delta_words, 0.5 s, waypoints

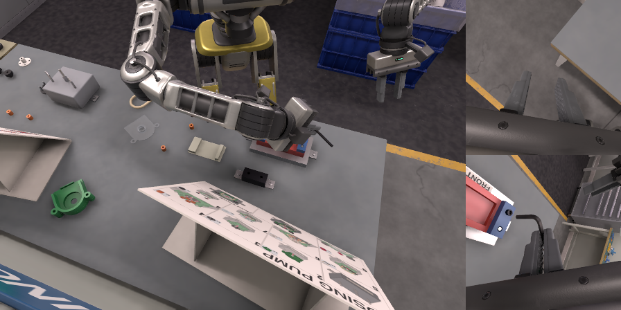R 180 543 386, 70 62 35, 50 -78 38, 4. L 408 571 512, 21 90 -37, -98 16 -15, 34. Base. Camera 673, -2 86 50, 100 2 0

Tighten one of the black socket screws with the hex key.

R right 8 down 25 near 2 tipaway 9 cw 2 tipright 5 close 4 L right 0 B500500500
